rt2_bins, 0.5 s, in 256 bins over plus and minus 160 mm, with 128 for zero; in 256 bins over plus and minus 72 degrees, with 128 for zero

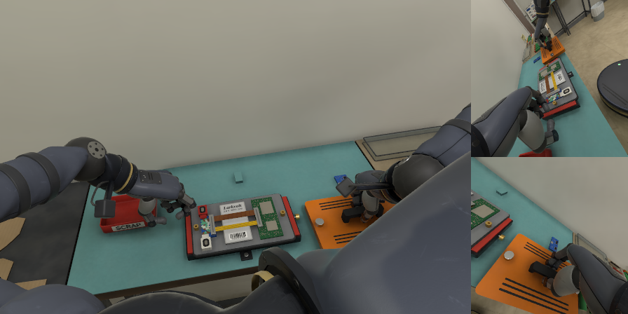R 375 -192 33, -1 1 -100, 95 -32 -2, 6, tips 15 36 124, 24 58 125, 7 58 125, -10 43 56, -22 42 51. L 499 183 59, 0 -2 -100, 3 100 -2, 8, tips 18 -31 106, 18 -63 108, 7 -43 75, -10 -40 66, -22 -39 60. Base. Camera 19 194 608, 72 -24 -65, -36 -93 -6

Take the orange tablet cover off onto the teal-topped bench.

0 128 128 124 128 128 128 255 128 128 128 128 128 128 128 128 128 128 128 128 128 128 128 117 70 111 126 128 92 235 128 128 128 128 128 128 128 128 128 128 128 128 128 128 128 128 128 128
